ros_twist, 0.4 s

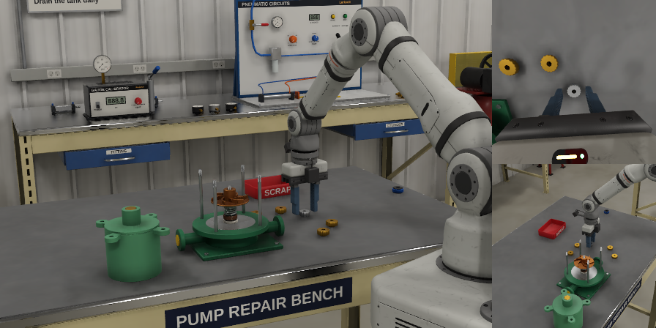R 654 -144 24, 0 0 -100, -23 -97 0, 44. Camera -557 1069 544, 74 -63 -23, -65 -76 -2

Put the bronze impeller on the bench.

twist: {linear: {x: -0.008, y: 0.094, z: 0.177}, angular: {x: 0.00, y: 0.00, z: -0.06}}
gripper: {position: 0.044}
